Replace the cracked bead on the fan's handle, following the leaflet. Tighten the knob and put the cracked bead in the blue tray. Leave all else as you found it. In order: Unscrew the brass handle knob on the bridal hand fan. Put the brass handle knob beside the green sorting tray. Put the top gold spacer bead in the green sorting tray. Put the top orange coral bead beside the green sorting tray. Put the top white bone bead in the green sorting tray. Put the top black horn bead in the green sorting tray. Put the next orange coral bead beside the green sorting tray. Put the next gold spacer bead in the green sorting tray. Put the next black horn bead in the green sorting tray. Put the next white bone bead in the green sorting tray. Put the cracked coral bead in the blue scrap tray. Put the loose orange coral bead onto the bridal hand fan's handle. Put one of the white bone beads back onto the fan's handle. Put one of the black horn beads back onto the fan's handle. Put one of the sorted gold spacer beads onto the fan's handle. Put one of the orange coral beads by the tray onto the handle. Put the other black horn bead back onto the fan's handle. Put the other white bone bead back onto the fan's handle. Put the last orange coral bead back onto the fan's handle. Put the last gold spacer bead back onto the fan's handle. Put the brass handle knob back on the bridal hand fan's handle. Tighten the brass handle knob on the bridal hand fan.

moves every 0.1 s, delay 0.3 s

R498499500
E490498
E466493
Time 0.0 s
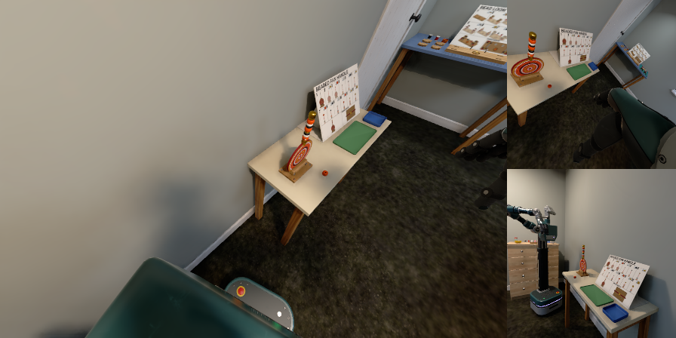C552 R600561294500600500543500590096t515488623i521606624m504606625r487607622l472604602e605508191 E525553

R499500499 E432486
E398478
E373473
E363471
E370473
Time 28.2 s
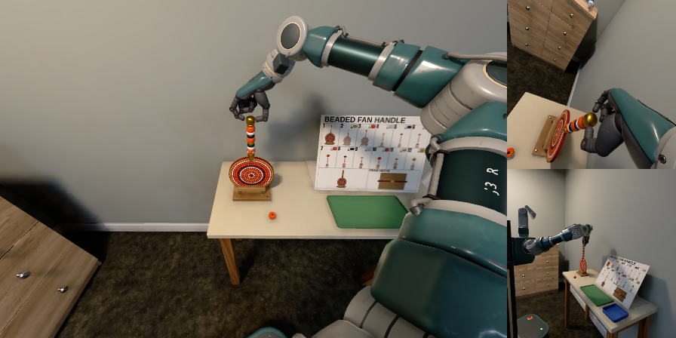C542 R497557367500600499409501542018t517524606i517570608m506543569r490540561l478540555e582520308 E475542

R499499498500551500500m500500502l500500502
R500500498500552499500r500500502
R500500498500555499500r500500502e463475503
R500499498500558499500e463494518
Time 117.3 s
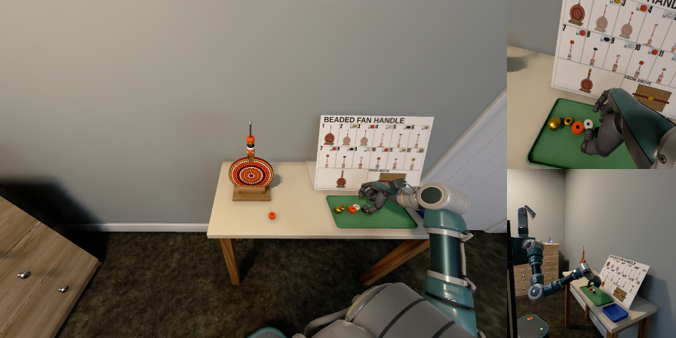C542 R591622346458591506516500599024t516520606i517573608m507544568r490541560l478540554e590619250 E475542

R451470512501497501500r500500502l500500502
R451470512501497501500
R451470513l500500502
R451470512500497500500l501499502
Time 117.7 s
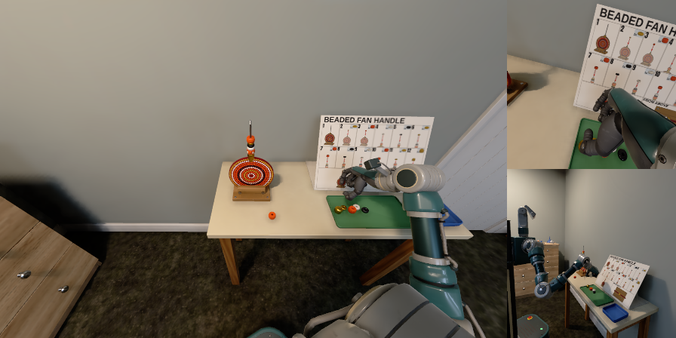C542 R572610351458591505513501599023t516520607i516573608m506543574r490540565l478540557e592616260 E475542

R451470512500497501500
R451470512500497501500
R451470512501497501500
R450469512501497501500
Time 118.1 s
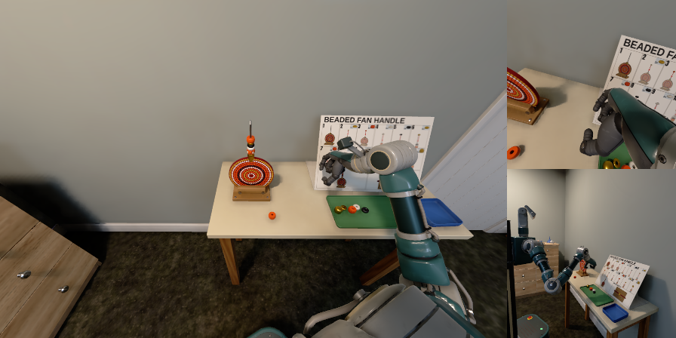C542 R552598356458591503509500600023t517520607i516573608m507543574r490540566l478539559e594609275 E475542

R450469512
R451469512500498501500
R451471511500497501500
R451475510
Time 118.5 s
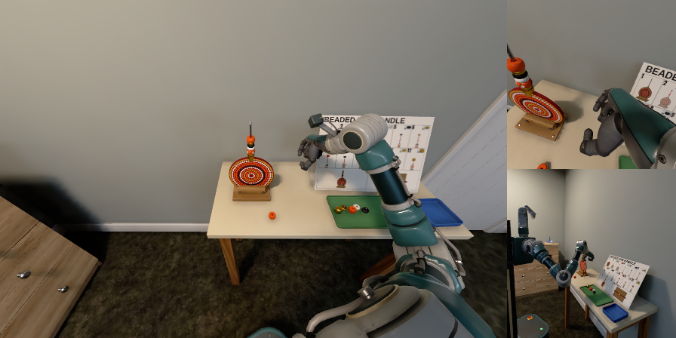C542 R532586361458591502506501600023t517520607i516573608m507543574r490540566l479539559e594596292 E475542

R451480508501498501500
R454488505
R459495502
R469500500
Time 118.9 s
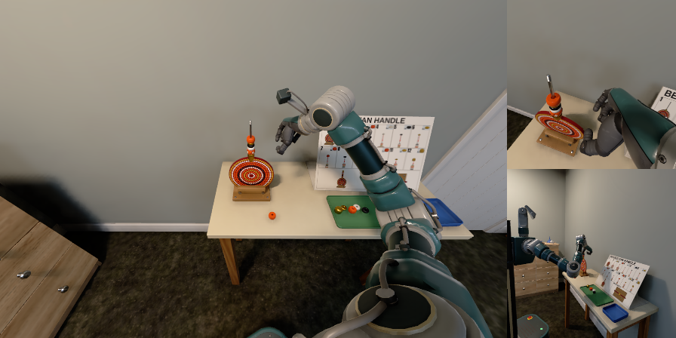C542 R513576366458591501503501600023t517520607i516573608m507543574r490540566l479539559e583588309 E475542

R479500499
R490500498
R496499498
hold
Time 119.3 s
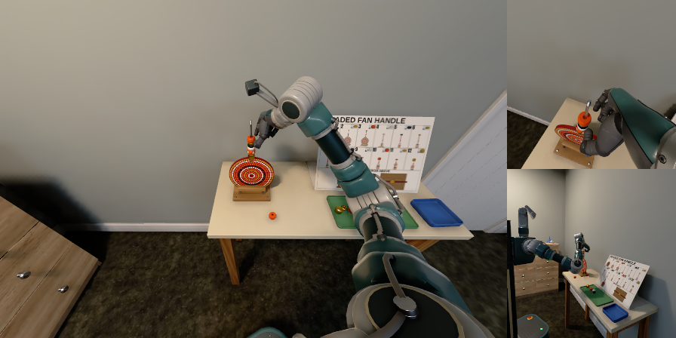C542 R499574367458591501503500600023t517520607i516573608m507543574r490540566l479539559e572588316 E475542

R499499499
hold
hold
hold
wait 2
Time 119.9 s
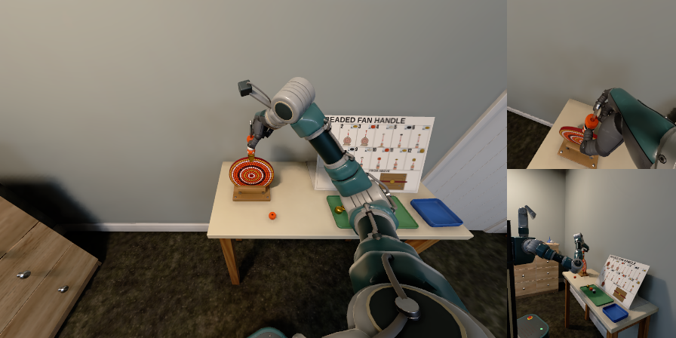C542 R497574367458591501503500600023t517520607i516573608m507543574r490540566l479539559e571588316 E475542

R500500498
hold
R500499498
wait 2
Rt501505500i501495500
R500500498500501500500
Ri500495500
Rt500502500i500495500
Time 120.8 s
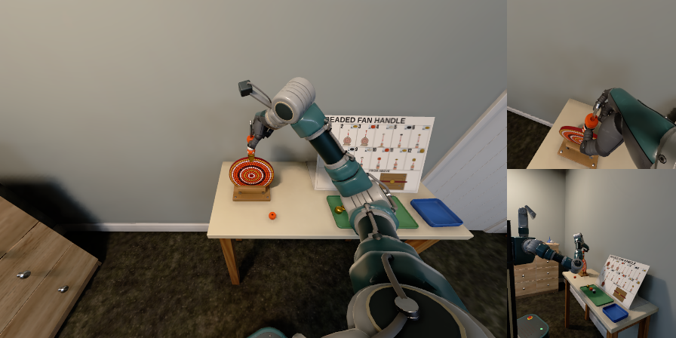C542 R497574367458591501503500600022t517521607i517572608m507543574r490540566l479539559e571589316 E475542

Ri501495500
Rt500502500i501495500
Rt500499500i500499500
Rt500501499i500498499m500500499
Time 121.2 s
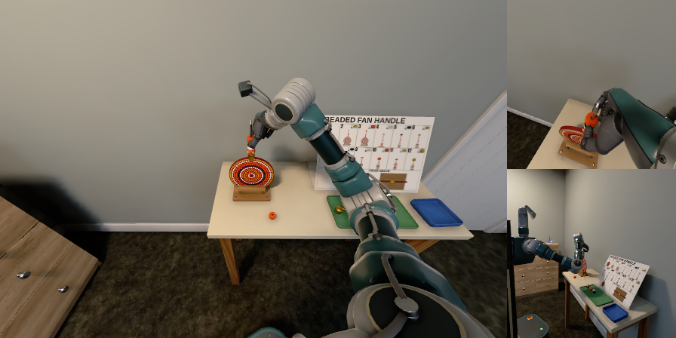C542 R497574367458591501503500600014t517526607i517566608m507543574r490540566l479539559e572589316 E475542

Rt500504498i500496498m500500497r500500497l500500498
R499498498t500506497i501495497l501500497
R499493499t500505498m500500497r500500497
R499486499t500506499i501493498m500500497r500500497l501501497
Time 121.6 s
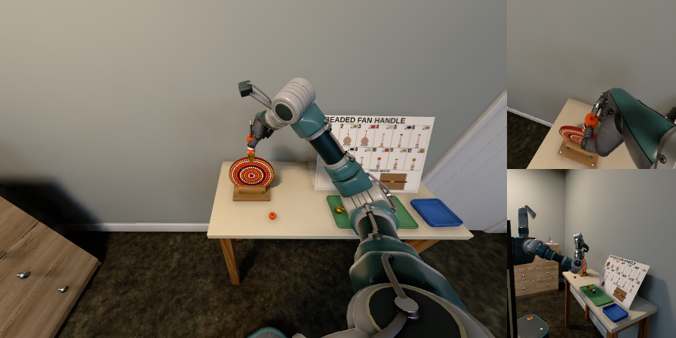C542 R497574367458591501503500600013t517526606i518564608m507543573r490540565l479539559e572589316 E475542

R499478499m500500497r500500497
R499472499t501505498m500500497r500500497l500500498e495482510
R498469500m500500497r500500497l500500498e500475510
R499469500e502471509
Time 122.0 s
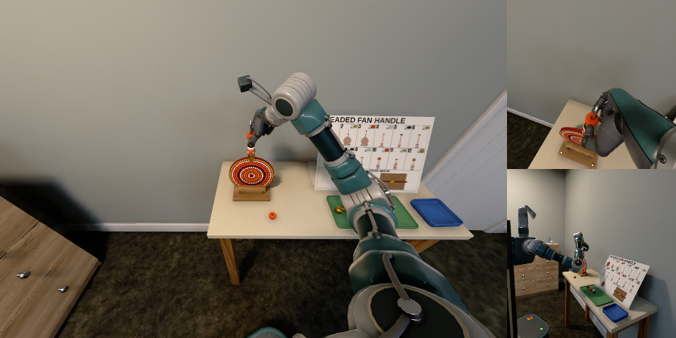C542 R497570367458591501503500600011t517527607i518564608m507543569r490540561l479540555e570586318 E475542

R498468501m500500497r500501498l500501498e502471508
R500469500e504471506
R513475498e516476498
R528484494i501493497m500501498r499501499l500501499e522490491
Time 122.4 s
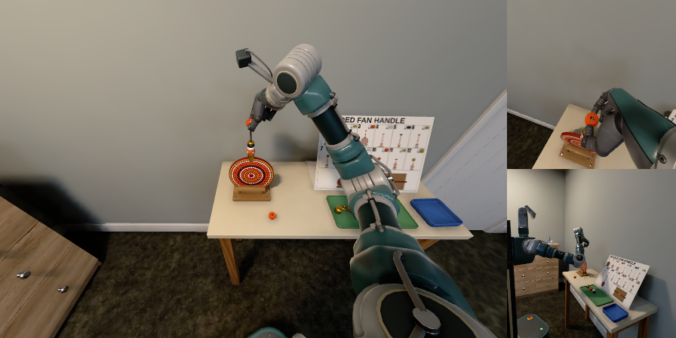C542 R497557367458591501503500600011t518527607i518564608m507543566r491540558l479540553e569575322 E475542

R542501491
R548518489500501500500
R547528489t499505498m500501500r500501499
R542530490500501500500
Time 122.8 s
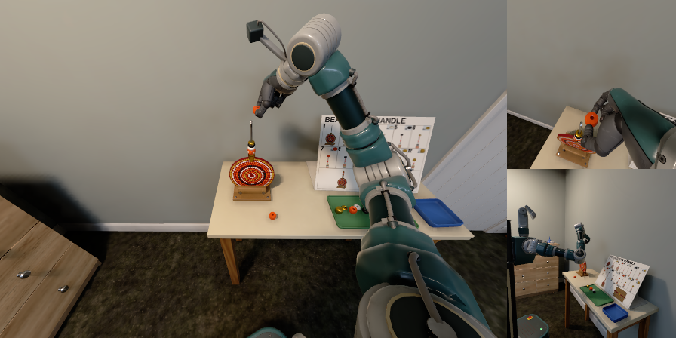C542 R507551366457590501504500600012t518528607i518564608m507544563r490541557l478541552e578570319 E475542

R534527491
R527522493500501499500e534496462
R523518494500501499500r500502499e521503471
R522518495
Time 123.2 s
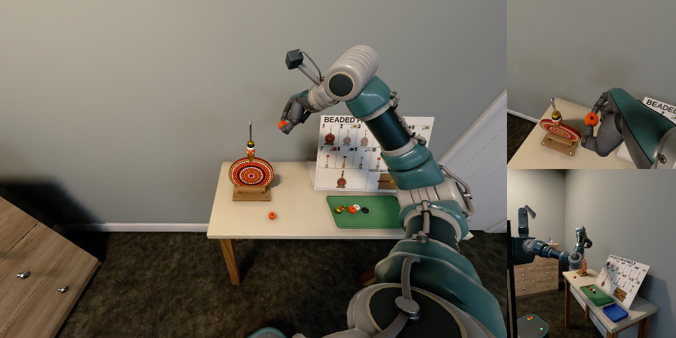C542 R524563362457590502505500600012t518528607i518564608m507545563r490542556l478542551e598571301 E475542

R528522493499501500500
R538530491499502500500
R546536491500503499500
R548538490500503499500
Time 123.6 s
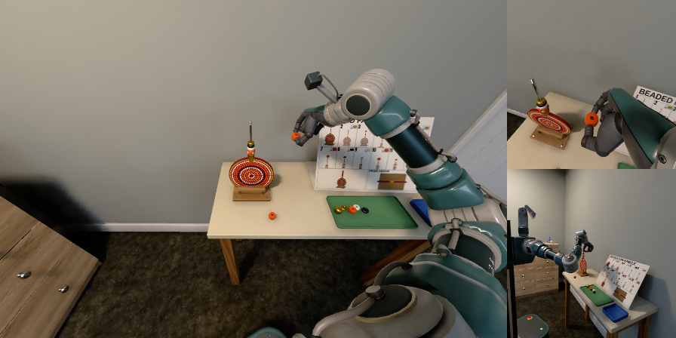C542 R534571360457590502506500600012t518528607i518564608m507545563r490543556l478542551e604578291 E475542

R547537489
R546537489499502499500
R546537489499502499500
R546538490500502499500
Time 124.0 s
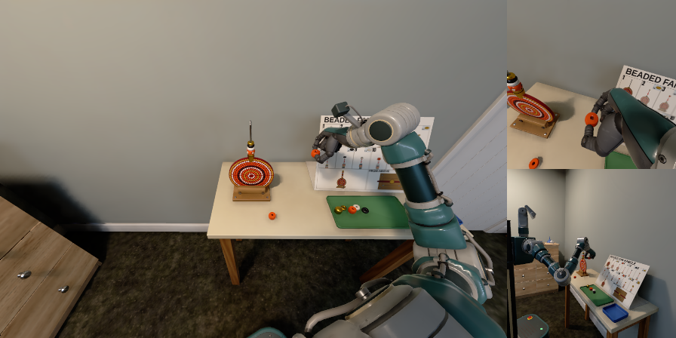C542 R552586357457590504509500600012t517528607i518564608m507545563r490543556l478542551e600601278 E475542

R546537490500502499500
R545537490500502499500
R545536489499502499500
R545537489499502499500
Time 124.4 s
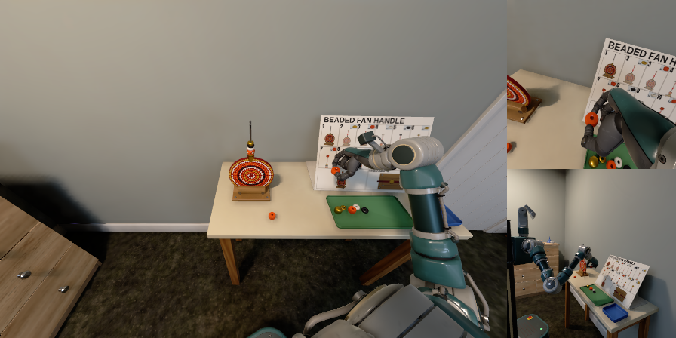C542 R571601353457590505511500599012t517528607i518564608m507545563r490543556l478542551e595612264 E475542

R545536490
R545536490500502499500
R543534490
R540532491500502499500
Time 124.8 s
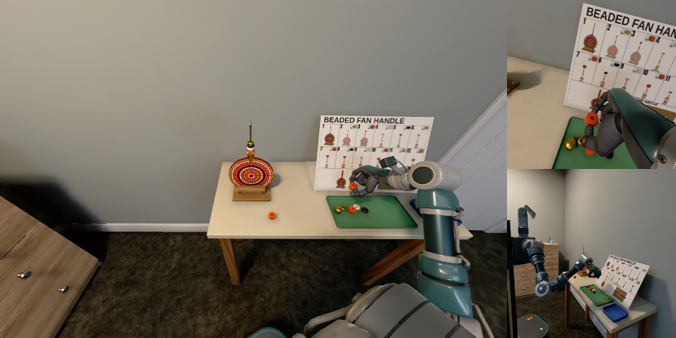C542 R590616350457590505513501599012t517528607i518564608m507545563r490543556l478542551e593617255 E475542

R531525493
R520517495
R510508497
hold
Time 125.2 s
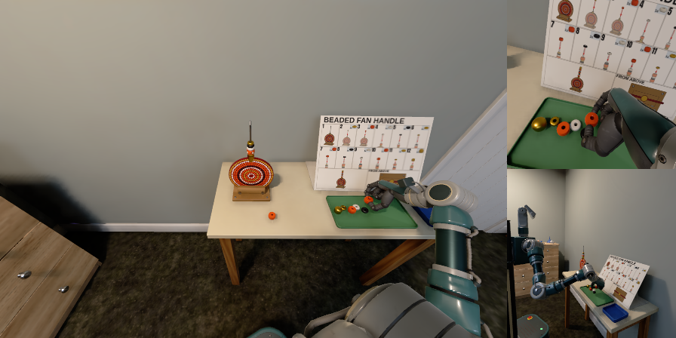C542 R606629346458590506516501599012t517528607i518564608m507545563r490543556l478542551e592618250 E475542

hold
hold
hold
hold
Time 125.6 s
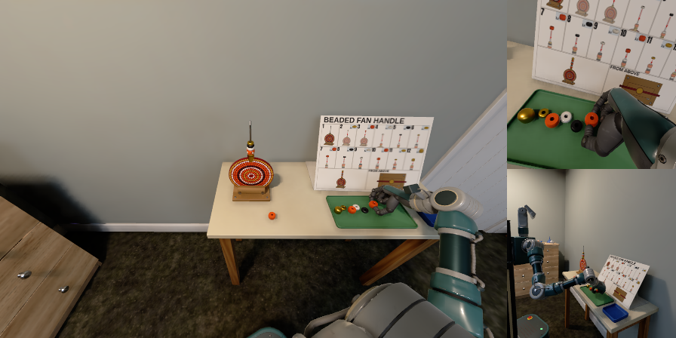C542 R609631346458591506516500599012t517528607i518564608m507545563r490543556l478542551e592618250 E475542

R499499501
hold
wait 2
R499500500
R498502500
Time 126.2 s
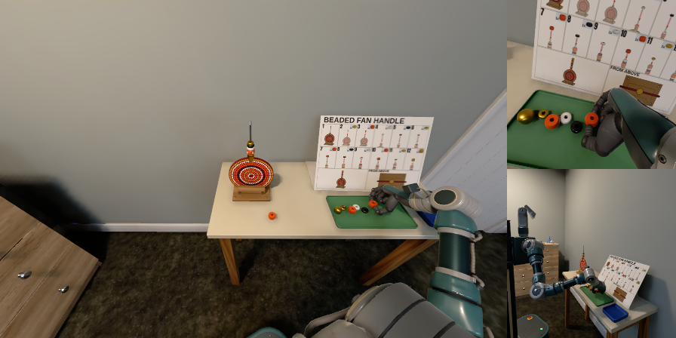C542 R609631346458591506516500599012t517528607i518564608m507545563r490543556l478542551e592618250 E475542

R498504500
R499505500
R499505500
R499505500
R499505500
R499505500
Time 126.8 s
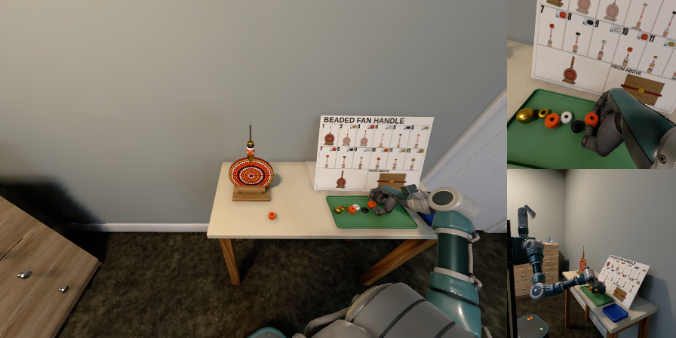C542 R608633346458591506516500599012t517528607i518564608m507545563r490543556l478542551e591618250 E475542

R499505499
R499505499
R500505499
R499499500
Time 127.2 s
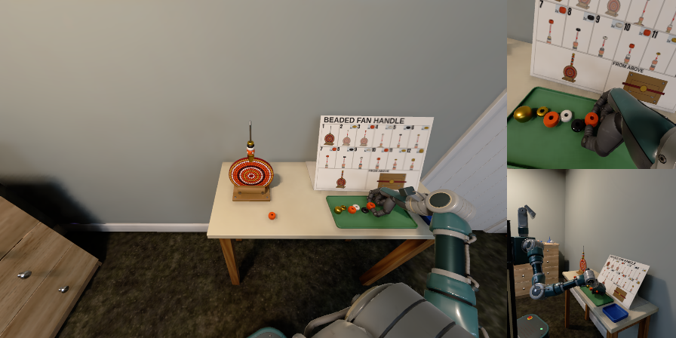C542 R608635347458591506516500599012t517528607i518564608m507545563r490543556l478542551e591619250 E475542

hold
hold
R500500499
hold
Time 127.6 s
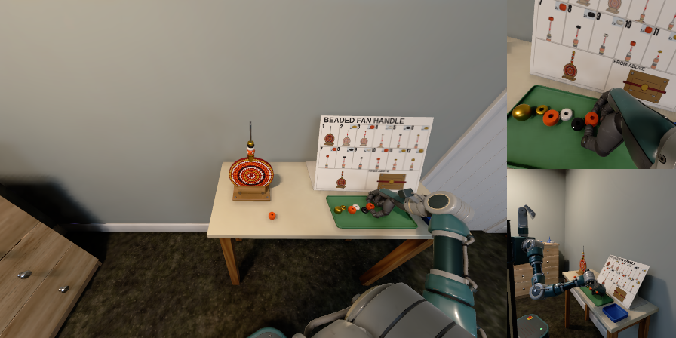C542 R608636347458591506516500599012t518528607i518564608m507545563r490543556l478542551e591619250 E475542

hold
R499499499500501500500t500504498
R499499499500502500500t500502499i501497499
Rt500499500i500500501
R499498500i500501500
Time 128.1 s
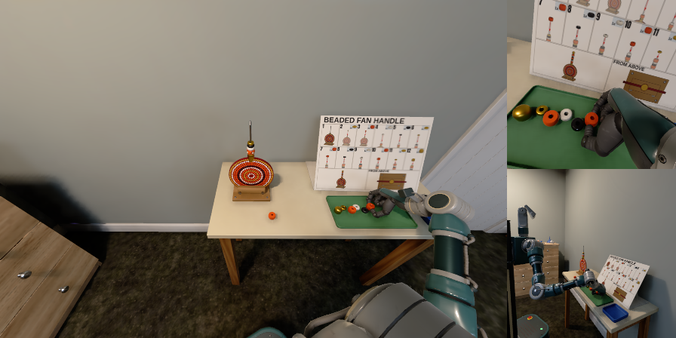C542 R608636347458591506516500599012t518528607i518564608m507545563r490543556l478542551e591619250 E475542

R499493500t500498500i500501500
R497486501t500498500i500502499
R487476503500499500500t499496500i499504499
R475469505t499496499i499505499m500499505r500498504l500499502
